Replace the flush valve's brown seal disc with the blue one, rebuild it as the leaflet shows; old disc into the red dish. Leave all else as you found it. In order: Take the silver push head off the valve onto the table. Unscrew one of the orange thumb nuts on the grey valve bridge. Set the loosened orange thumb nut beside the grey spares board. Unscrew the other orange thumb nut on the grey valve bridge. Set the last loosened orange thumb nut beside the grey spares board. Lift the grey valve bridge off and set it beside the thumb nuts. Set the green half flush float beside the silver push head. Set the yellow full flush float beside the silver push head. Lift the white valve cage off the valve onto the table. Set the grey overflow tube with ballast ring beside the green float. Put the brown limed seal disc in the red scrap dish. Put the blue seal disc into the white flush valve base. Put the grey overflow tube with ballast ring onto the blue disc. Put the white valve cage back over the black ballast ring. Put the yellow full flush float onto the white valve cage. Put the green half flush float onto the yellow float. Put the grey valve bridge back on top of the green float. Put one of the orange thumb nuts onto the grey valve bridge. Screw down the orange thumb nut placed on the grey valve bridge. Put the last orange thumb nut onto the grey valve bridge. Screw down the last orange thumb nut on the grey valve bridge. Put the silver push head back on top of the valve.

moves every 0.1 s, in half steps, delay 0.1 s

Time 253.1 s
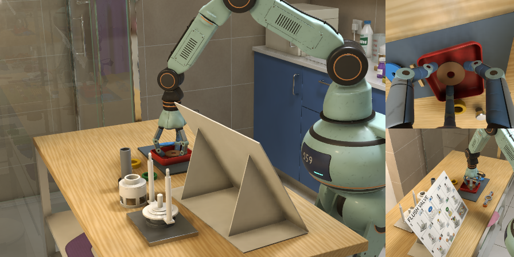C517 R479663710500600500468500405059t500464647i534520646m467519646e534536694

R500474500t500494500i502501500m496502500
R499450503t500498500
R494442517500506500500
R489452537500512500500
R477478572500516500500
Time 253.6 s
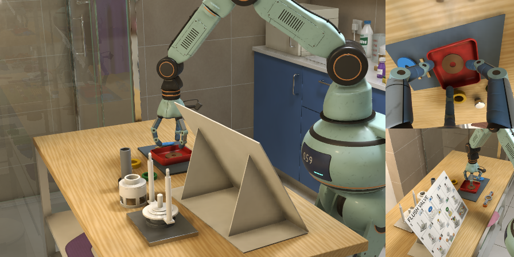C517 R478652714500600500464500407070t500457647i537522647m463522646e538530696

R469506599500518500500
R470524605499518498500
R473532593500518500500
R480532567501518502500
R487528542503518501500
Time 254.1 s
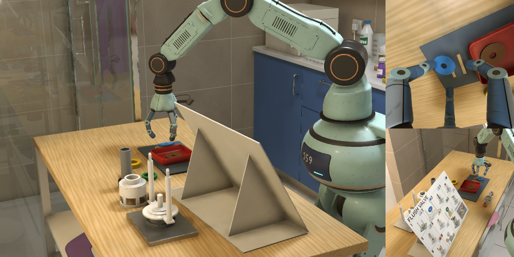C517 R471657738500600499448500414070t500457647i537522647m463522646e534543709

R493516520
R498506505
hold
hold
R507510495479502491500t500501500i499500500m501499500
